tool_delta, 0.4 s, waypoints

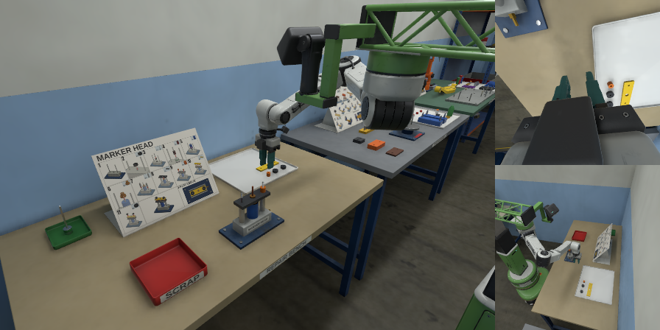R 79 534 1068, 0 100 0, -68 0 73, 32. Base. Camera 1484, 0 45 89, 100 0 0

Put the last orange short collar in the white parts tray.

R622400452501500500500 B500500500
